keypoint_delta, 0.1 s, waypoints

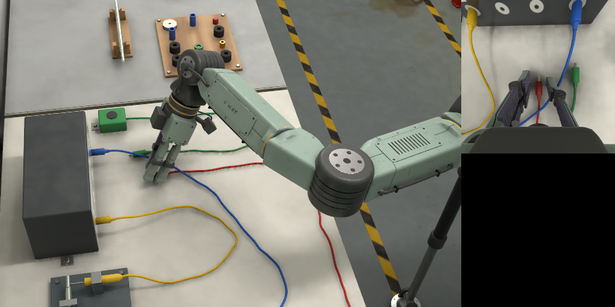R -123 1066 940, -38 88 -27, -27 17 95, 30. Base. Camera 1876, 2 73 68, 100 -3 0

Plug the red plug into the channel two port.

R517504506501499499500500498 B500500500
